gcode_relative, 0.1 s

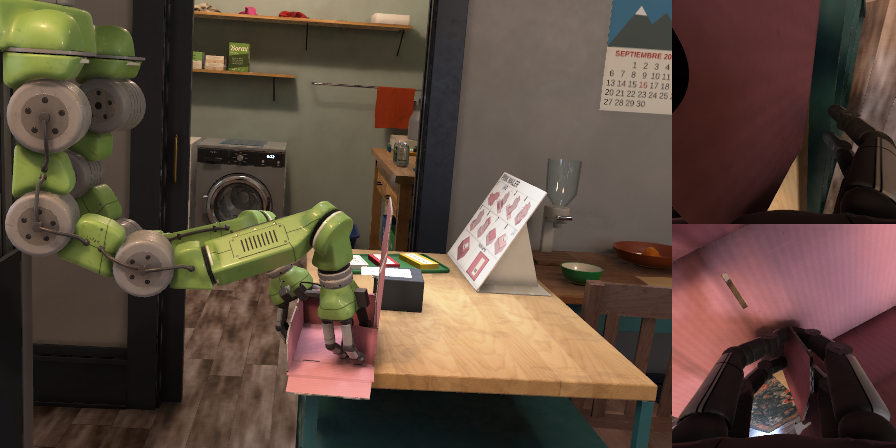R 579 -89 868, 25 19 -95, 43 86 28, 0, tips 18 0 144, 18 13 148, -18 9 148, -18 -3 144. L 523 136 834, 55 2 -84, -83 10 -54, 103, tips 18 57 147, 18 -62 146, -18 -57 147, -18 58 147. Base. Camera 458 -1463 1364, 5 98 -18, 100 -4 6

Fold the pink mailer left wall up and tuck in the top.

T1 G91 G1 X0.7 Y0.8 Z-0.4
T2 G91 G1 X0.9 Y-2.5 Z16.7 A-0.6 B2.8 C-0.2 S80.5
T2 M100 (thumb) 0.0 -1.7 0.0
T2 M100 (index) 0.0 3.5 0.4
T2 M100 (middle) 0.0 3.4 0.2
T2 M100 (ring) 0.0 -3.8 0.4
